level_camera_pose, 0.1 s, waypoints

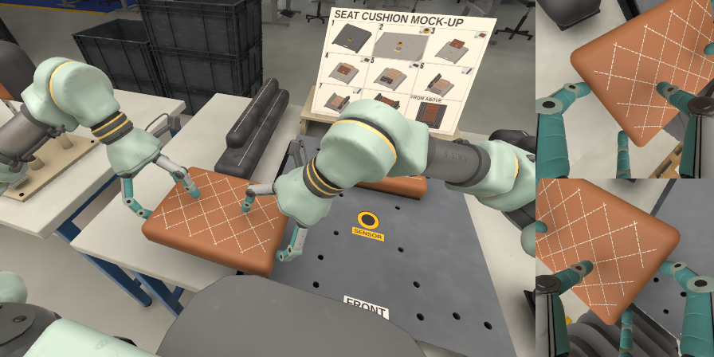R 11 382 255, -42 90 14, 85 44 -29, 103, tips 0 -58 146, 51 33 146, -49 34 146. L -195 383 324, 42 90 -14, 86 -44 -28, 103, tips 0 58 147, 51 -32 146, -50 -33 146. Base. Head 17 46. Camera 524, 0 72 69, 100 0 0
R503596314458590514585544471103t500500500i500500500m500500500 L451596331542590486586456472103t500500500i500500500m500500500 B500500500 E500500

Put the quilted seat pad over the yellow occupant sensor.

R518595311455588515584547472088i496477499m502476499 L470596326545588485583453471087i496521499m504525499 B501500500 E497500
